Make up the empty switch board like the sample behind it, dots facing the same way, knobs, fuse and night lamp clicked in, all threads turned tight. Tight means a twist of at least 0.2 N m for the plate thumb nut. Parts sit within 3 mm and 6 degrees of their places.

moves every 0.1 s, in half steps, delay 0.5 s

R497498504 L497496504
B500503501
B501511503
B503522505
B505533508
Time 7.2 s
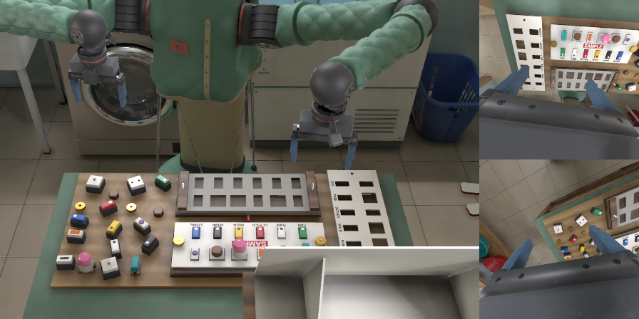C543 R413745567500600500599500486110e306710630 L550734503500600500401500514110e616698609

B506542511
B506549513
R504496503 L504498503 B506554514
B507556515
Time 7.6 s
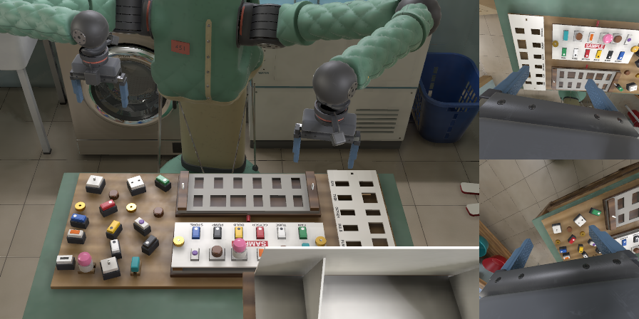C543 R415745566500600500599500486110e308710629 L552733503500600500401500513110e618698610

B507557515
R498498502 B507554515
B506548513
B505542512
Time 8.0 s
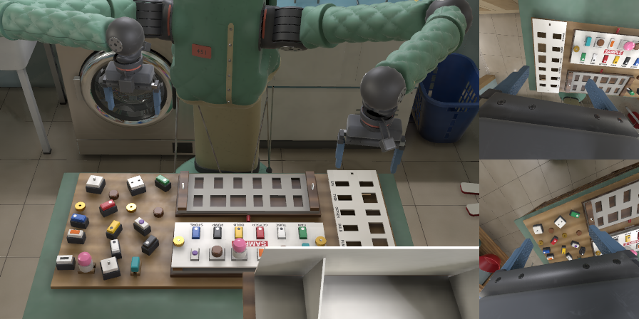C543 R439745559500600500599500490110e327710620 L578734500500600500401500510110e638698610

B504532509
B503522506
hold
hold
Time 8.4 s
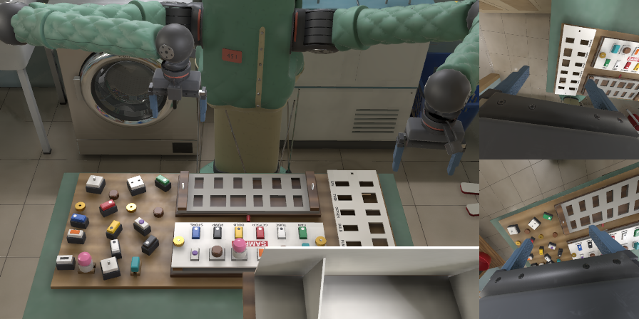C543 R469745552500600500600500494110e353710609 L610734499500600500400500506110e664698611

hold
hold
hold
hold
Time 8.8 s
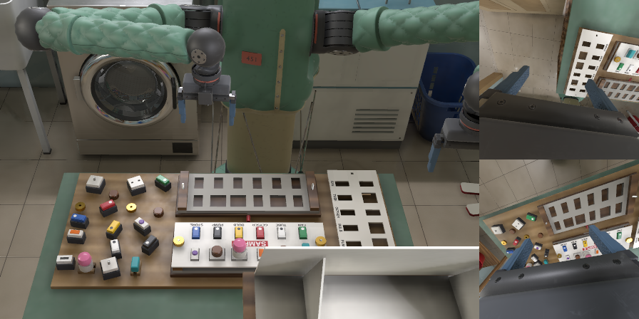C543 R484744549500600500600500496110e369710602 L626734499500600500400500504110e680698612

hold
hold
hold
R486498499 L497496504
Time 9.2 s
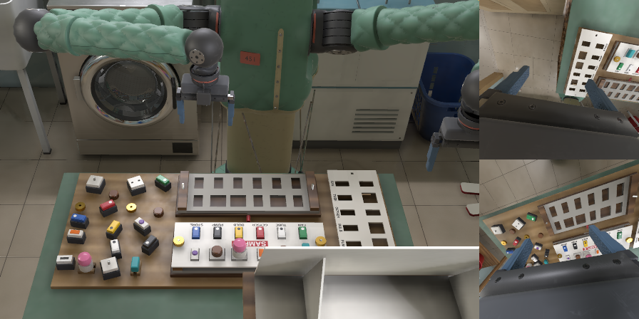C543 R483745549500600500600500496110e370710602 L625733500500600500400500504110e681698613

R475498495
R453498490500498500500
R430498484500496500500
R403498476500496500500e454530538
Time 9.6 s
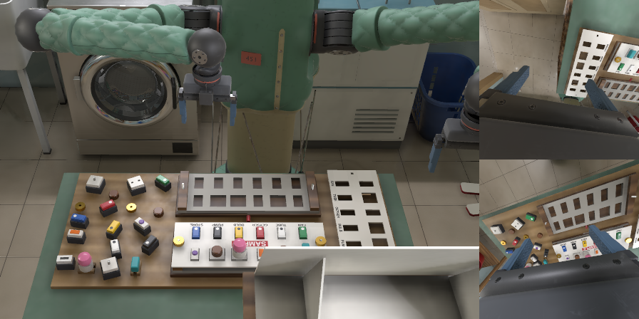C543 R484745549500600500600500496110e370710602 L626734499500600500400500504110e681698613

R385498473500496500500e450530545
R381496472500496500500e452532545
R383498472500496500500e457534542
R380502469498496500500e461534541
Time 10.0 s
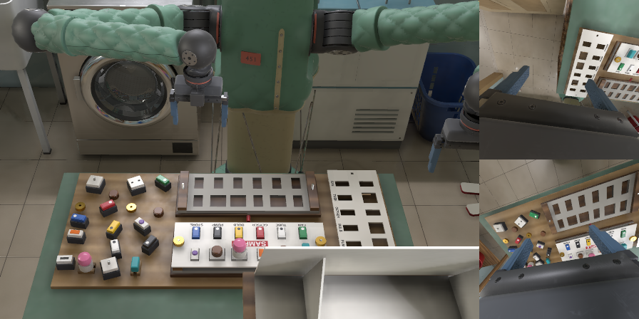C543 R477745547500600500600500497110e367712604 L626734499500600500400500504110e681698613

R384510470498494500500e463534540
R397526475
R416540481500496502500
R442538486
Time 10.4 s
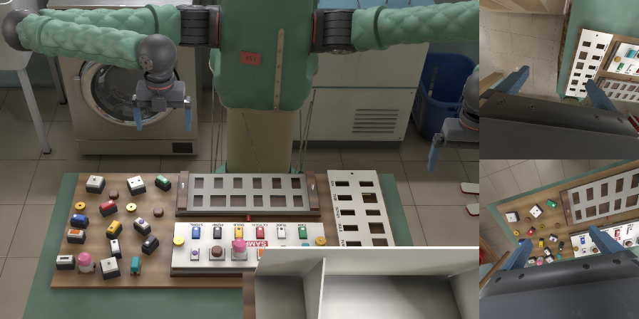C543 R454745541500600500600500500110e357718614 L626734500500600500400500504110e681698613

R465526491
R484512497500500500500
hold
hold
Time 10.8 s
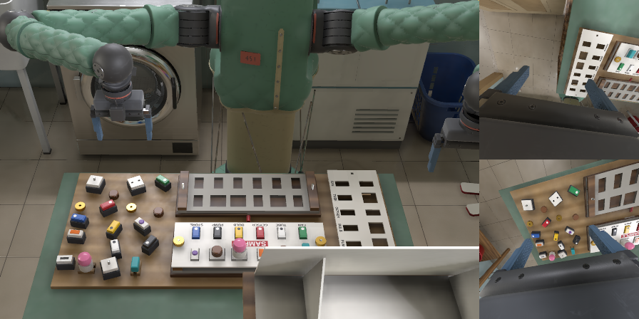C543 R433748536501600500600499503110e348725624 L626734500500600500400500504110e681698613

hold
hold
hold
R502496502
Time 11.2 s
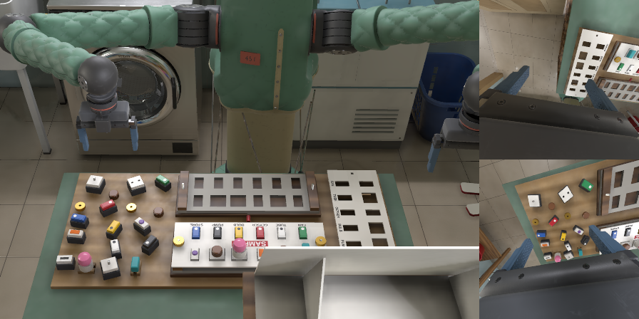C543 R424754533500600500600500504110e345729627 L626734499500600500400500504110e681698613

hold
hold
R501496504
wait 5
R497498493500506500460 L496498509500500500480
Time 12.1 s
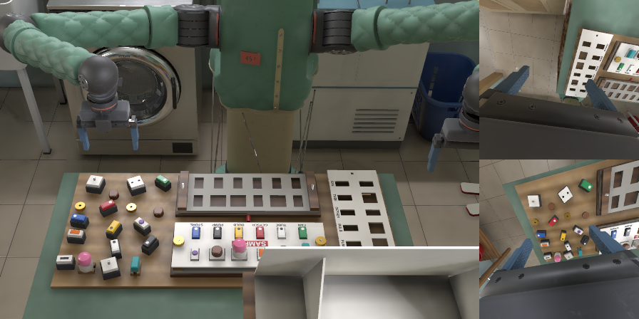C543 R424754533500600500600500504110e345729627 L626734499500600500400500504110e681698613

R491498484500516500460 L492498519
R484498466500530500460 L487496536500498500500
R477496452500544500460e518490473 L479498551
R468498434500558500460e523486466 L472504570500498500500
R459504420498570502472 L466514585500496500500
R458522416500574502500 L463530592e528514532
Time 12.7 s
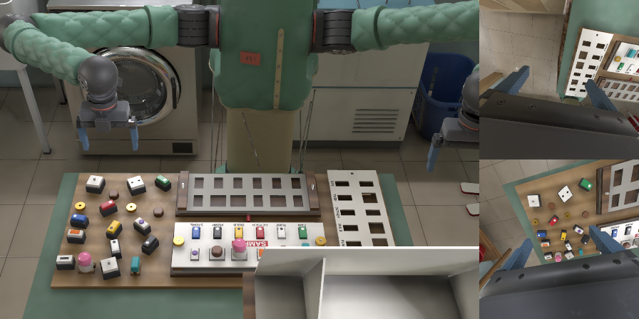C543 R424754532500600500600500501110e345729627 L625734500500600500400500504110e681698613

R457542412500578500500 L459548600500496502500e530520533
R457564412500578500500 L457564600e529528528
R457580412498578502500 L457576600502496500500e530534524
R459590412498576502500 L461580594502496500500e525532519
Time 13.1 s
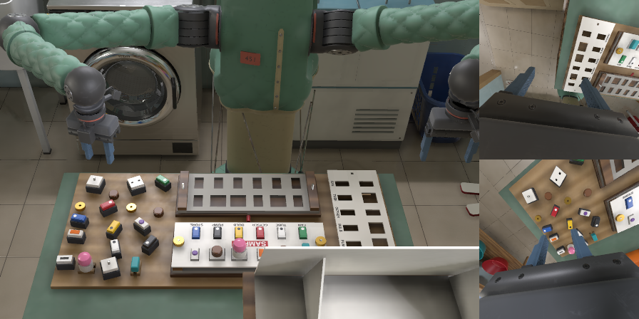C543 R418754521501600500594499467038e347727623 L620735512500600500400500502090e686700618

R460590416498572502500 L464578589502496500500e522530515
R464584427500564500500 L468568579e516528509
R469570441500554500500 L473556564500498502500e509522504
R479548461498538502500 L483538543
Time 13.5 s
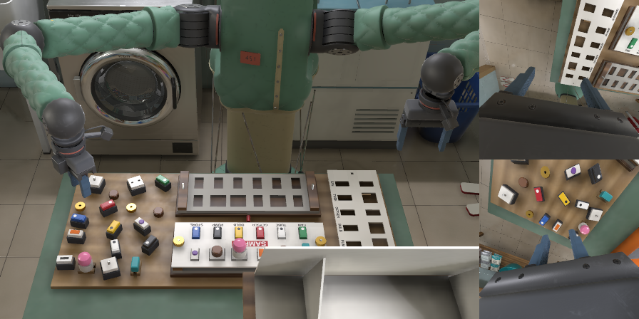C543 R410762504501600501568500426038e352728615 L613744529500600499400500500090e693704627

R488528477498522502500 L491522527502498500500
R496510491498510502500 L495508515
hold
hold
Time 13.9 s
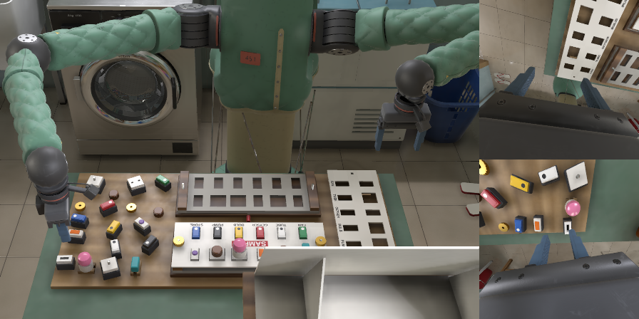C543 R402781487501600501522501402038e358733606 L605761547500600500400500498090e699711633

hold
hold
hold
L502496502
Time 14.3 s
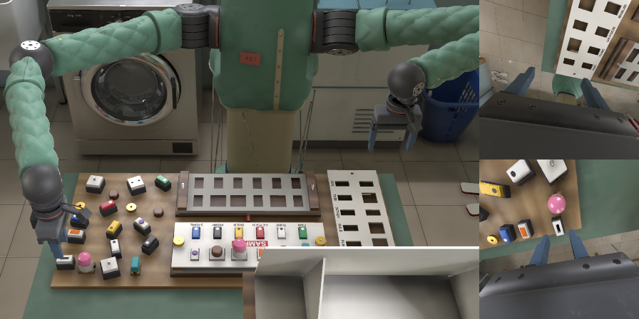C543 R399789480500600500502500400038e361736602 L603767553500600500400500496090e700713634

L501494504
hold
hold
L500498502
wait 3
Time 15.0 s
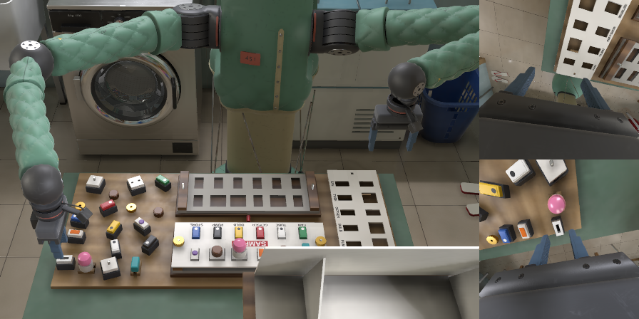C543 R399789480500600500503500400038e361736602 L603766553500600500400500496090e701713634

hold
R499514504500496498500
R499532506500494498500
R499552506
R502556502500498500500
R502550502
R500532502
R499514504
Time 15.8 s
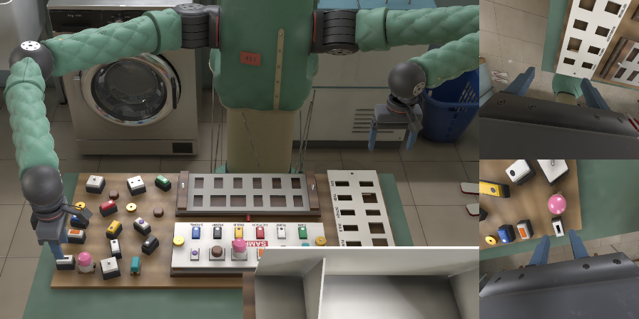C543 R399789480500600500503500400038e360736602 L603766554500600500400500496090e701713634

hold
hold
R500496500500500500476
hold
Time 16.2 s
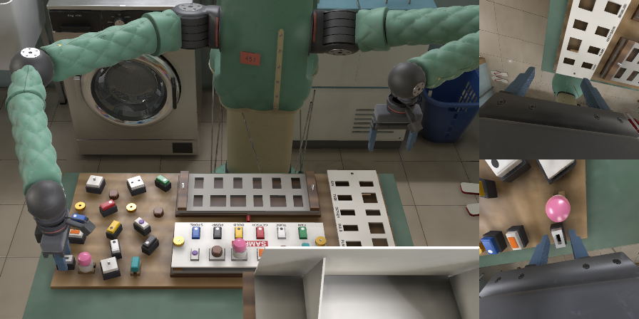C543 R399802481500600500506500400038e360741602 L603766553500600500400500496090e701713634

hold
hold
hold
hold
R501480504e510494490
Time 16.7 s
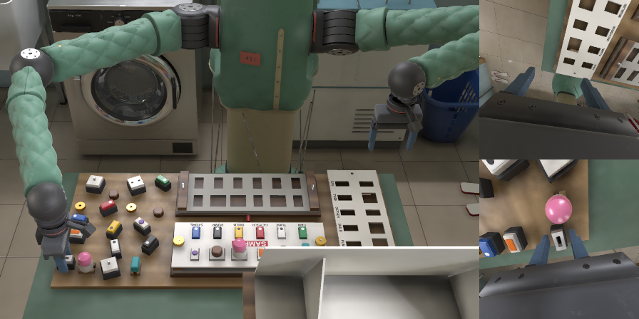C543 R399803481500600500506500400038e360742602 L603766554500600500400500496090e701713634

R503458505e513484488
R513428507500504500500e515474489
R526416513500508500500e515472489
R554426523500516500500e514472491
R579454532500526500500
R602482539500532500500
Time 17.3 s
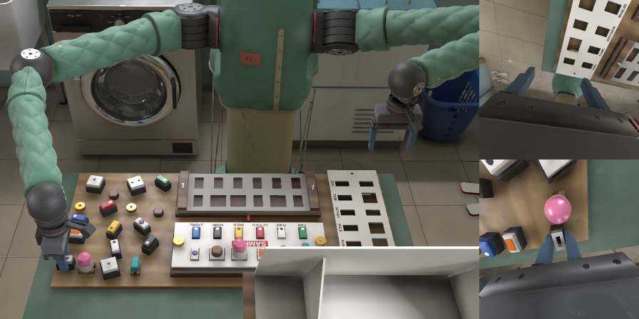C543 R399803481500600500506500400023e360742602 L603766554500600500400500496090e701713634

R618492544500536500500
R625498550500538500500e526488475
R627496550500540498500e530484471
R623496549500540498500
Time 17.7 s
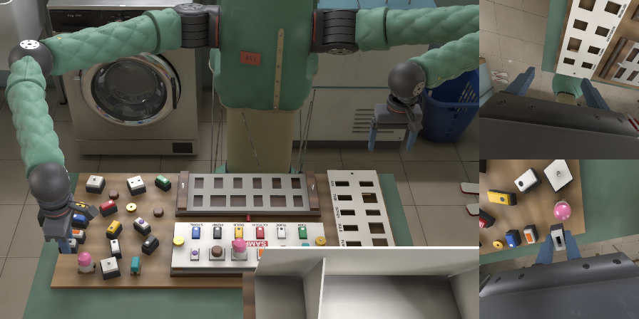C543 R403789482500600500502500400023e360735603 L603766554500600500400500496090e701713634

R625498550502540498500
R621498549500538500500
R625498550500540500500e547484459
R623496549500540500500e551482457
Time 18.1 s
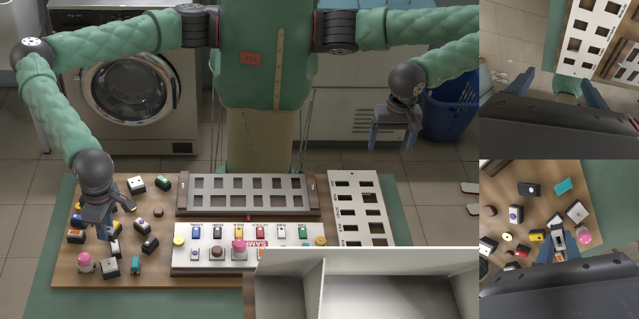C543 R428786492500600500475500403023e362732601 L603766553500600500400500496090e701713634

R623496549500540498500e559484453
R621498549500538498500e561486453
R623498549500540498500e569482451
R623498549500540500500e575482450
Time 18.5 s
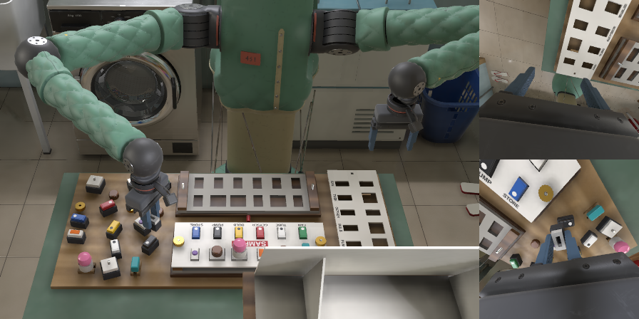C543 R451786500500600500451500413023e368729596 L603766554500600500400500496090e700713634

R623498549500540500500e579482451
R621496549500538500500e583482452
R621496549500538498500e589482453
R623498549500540498500
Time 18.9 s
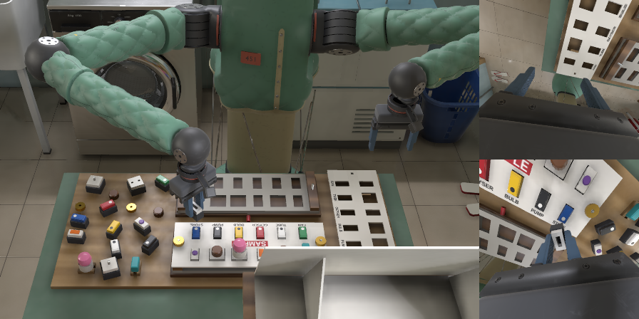C543 R477785510500600500429500430023e379724588 L603766554500600500400500496090e700713634

R623498549500540498500
R613500545500538500500
R604506541500534500500
R581524533498526500500
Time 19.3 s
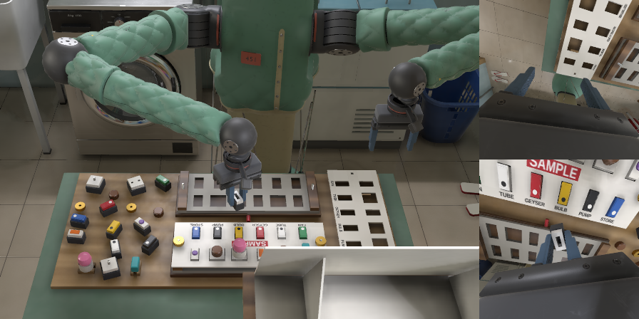C543 R503786520500600500412500453023e394718579 L603767554500600500400500496090e700713634

R554540523498518500500e558514475
R528542514500510498500e534518482
R509530506e519520488
R499514504
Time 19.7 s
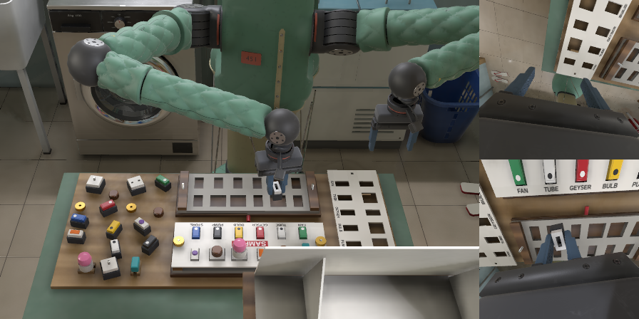C543 R531786531500600500402500482023e412714571 L603767554500600500400500496090e700713634

hold
hold
hold
hold
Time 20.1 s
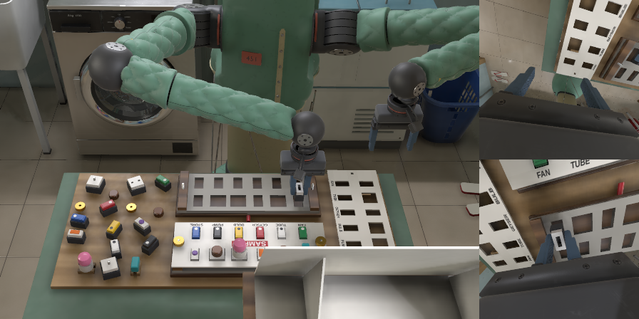C543 R544793536500600500400500497023e424714567 L603766554500600500400500496090e700713634

R498498502
R496498501
R493498503
R495498503
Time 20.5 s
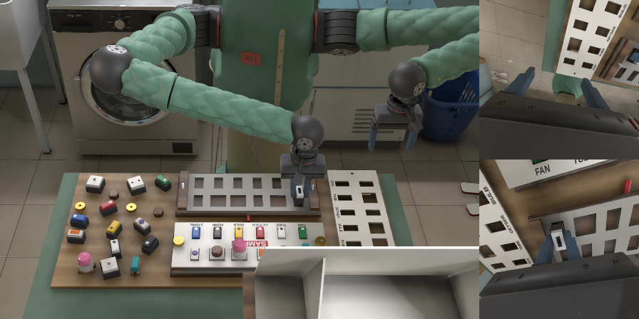C543 R545795536500600500400500497023e424715567 L603766554500600500400500496090e700713634

hold
hold
hold
hold
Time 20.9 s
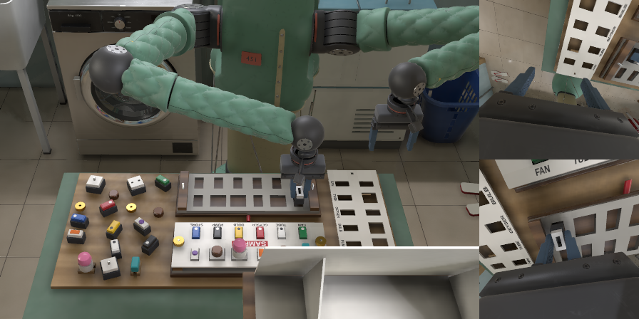C543 R544795536500600500400500497023e424715567 L603766554500600500400500496090e700713634

hold
hold
hold
R500496502
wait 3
R500500502
R500504502
R500510502
R498512502
R498512502
R498510502
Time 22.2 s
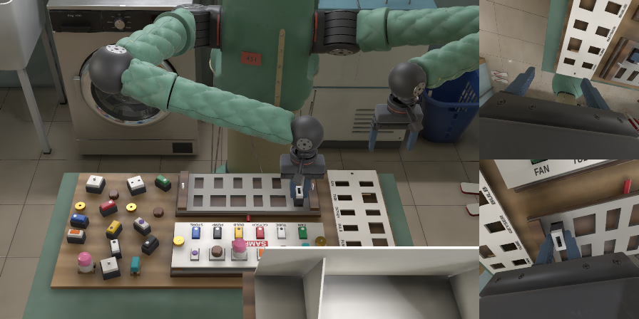C543 R544795536500600500400500497023e424715567 L603766554500600500400500496090e700713634

R500506502
R500504502
hold
hold
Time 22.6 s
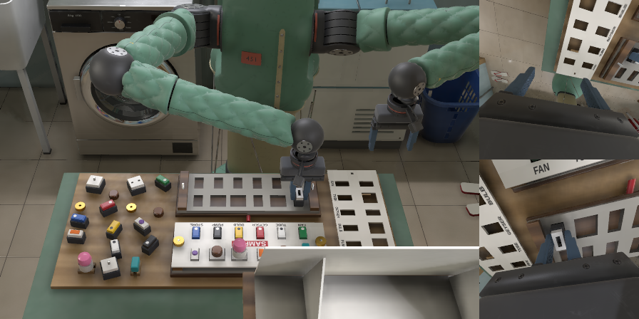C543 R545798536500600500400500497023e424716566 L603766554500600500400500496090e700713634

R497498504500500500510
R497498504500500500509
hold
hold
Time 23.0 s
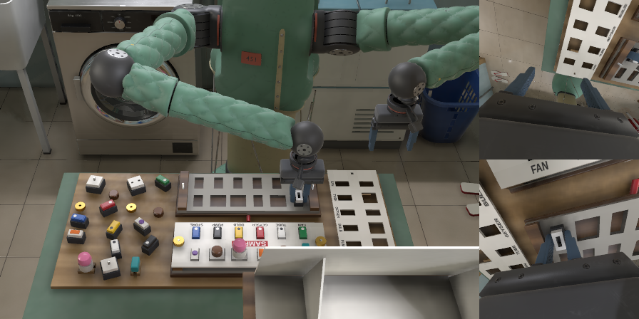C543 R544800536500600500400500497023e424717566 L603766554500600500400500496090e700713634

hold
hold
R500480502
R498462502
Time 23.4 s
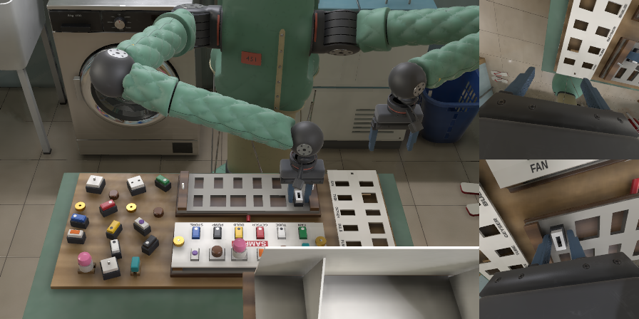C543 R544800536500600500400500497032e424717566 L603767554500600500400500496090e700713634

R485444503500496500500
R468440508500492500500
R440456512500484500500
R413480515500478500500
R390494519500472500500e407514534
R376498520500468500506e393520544
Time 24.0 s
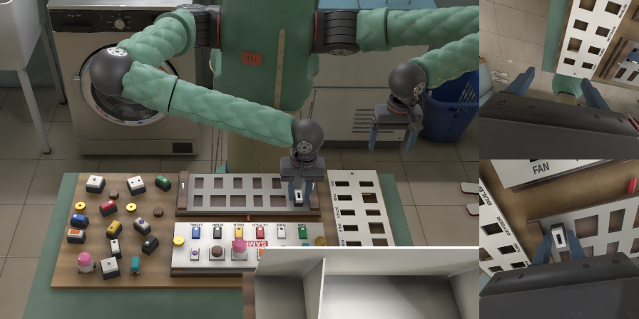C543 R544797536500600500400500497032e424716566 L603767553500600500400500496090e700713634

R371498523500466500500e390522551
R371498523500466500500e390528557
R369496522500464500500e393528564
R373498523502466500500e399532567
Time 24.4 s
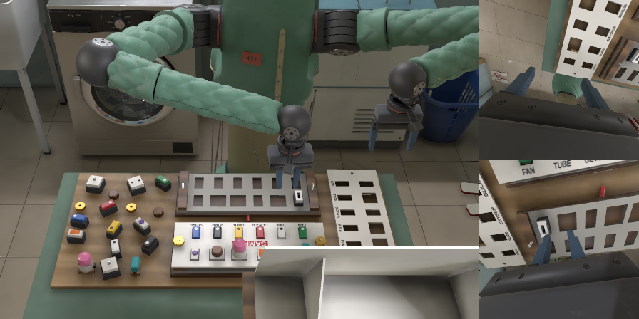C543 R534788538500600500401500486032e413713571 L603766554500600500400500496090e700713634

R369498522502466500500e401532574
R369500522500466500500e404534581
R371498523500466500500e410536584
R375500522500466502500e420536582
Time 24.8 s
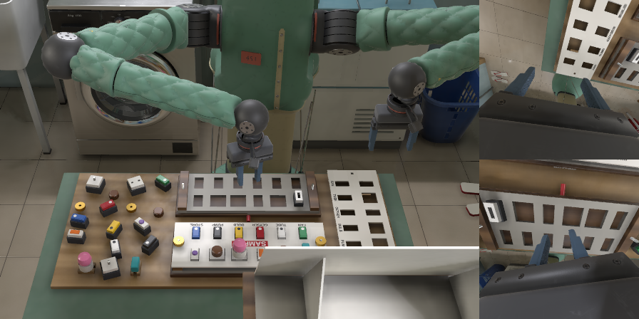C543 R507788542500600499407500463038e388717583 L603766554500600500400500496090e700713634

R386514518500470502500e434536574
R405528515500474500500
R432530513502482500500
R458524508500488500500
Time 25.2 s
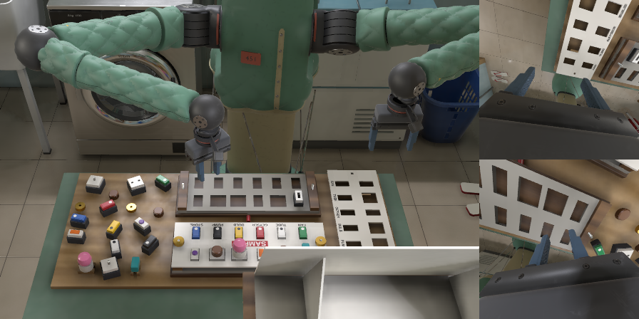C543 R480789546501600500419501441038e366723600 L603766554500600500400500496090e700713634

R481512504
hold
hold
hold
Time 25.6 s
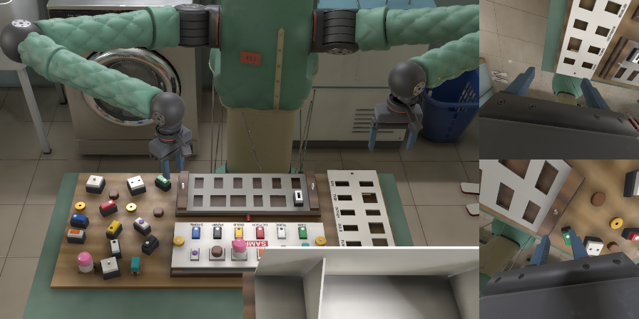C543 R457792550501600500434500425038e350730618 L603766554500600500400500496090e701713634

hold
R500498502
hold
R502498500
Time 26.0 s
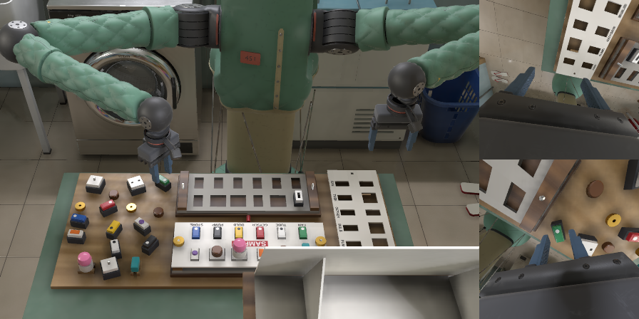C543 R451795551501600500438500421038e347733622 L603766554500600500400500496090e700713634

hold
R500498502
hold
hold
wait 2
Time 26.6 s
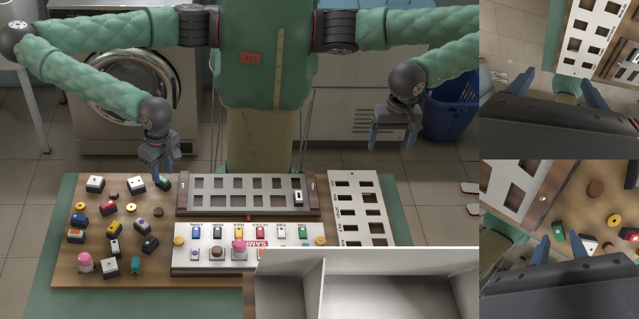C543 R451795550501600500438500422038e347733622 L603766554500600500400500496090e700713634

hold
R497506505502500502500
R496516509502498502500
R496526507
R497530504
R498526502
R500516502
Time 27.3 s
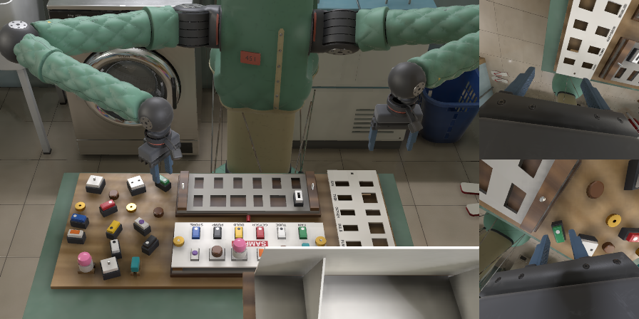C543 R451795550501600500438500422038e347733622 L603766554500600500400500496090e700713634

hold
hold
R500498502500500500476
hold
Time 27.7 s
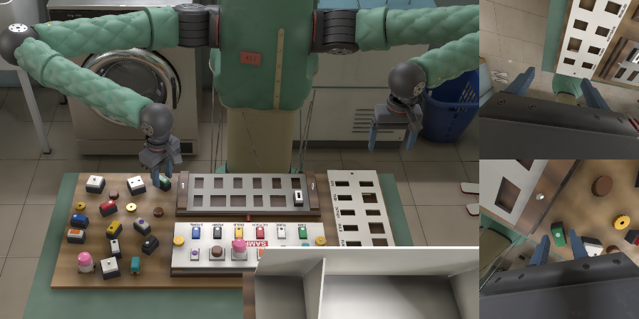C543 R451801551500600501439500421038e347735622 L603766554500600500400500496090e700713634

hold
hold
hold
hold
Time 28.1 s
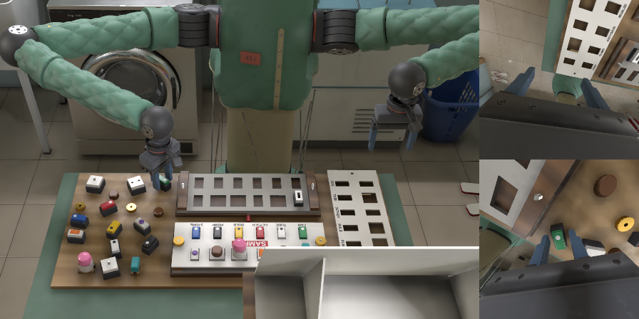C543 R451803551500600500439500421038e347736621 L603766554500600500400500496090e700713634

R500480502e505488495
R502458502
R512428502500492500500
R528414504500480500500
R555428503500462500500e535466456
R579458502500444500500e550468437
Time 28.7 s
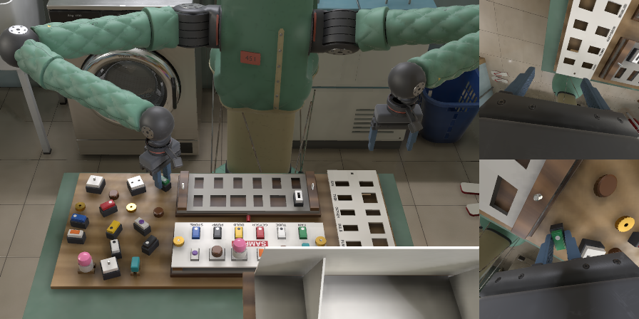C543 R451803551500600501439500421023e347736621 L603766554500600500400500496090e700713634

R604482503500428500500e566474417
R616494503500420500500
R622496502500414500500
R624498503500412500500e591492404
